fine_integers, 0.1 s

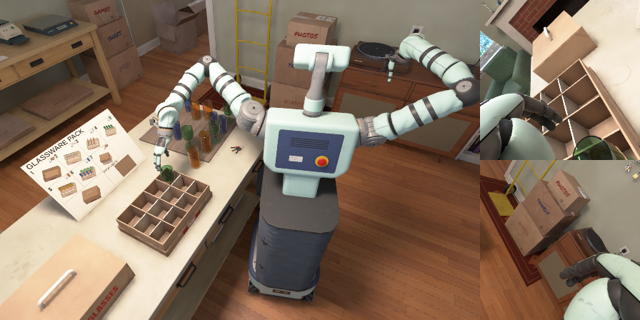R 430 -348 1153, 0 0 -100, 100 0 0, 81, tips 13 -10 103, 18 89 104, 3 90 105. L -62 577 958, 0 0 -100, 100 -7 0, 73, tips 13 3 105, 18 -82 105, 4 -82 105. Base. Camera -794 130 1768, 69 11 -71, 15 -99 -1
42959,-34792,115340,-22180,-22192,24,8060,1260,-1035,10330,1784,8898,10428,338,8962,10528,-6216,57709,95818,-22918,-21444,-38,7264,1252,339,10469,1781,-8181,10541,361,-8188,10548,0,0,0

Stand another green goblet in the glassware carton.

42928,-34740,115374,-22180,-22197,28,8060,1258,-1031,10331,1785,8896,10429,337,8960,10529,-6229,57717,96105,-22922,-21455,-6,7270,1263,407,10456,1776,-8202,10537,367,-8240,10541,7,-2,-1
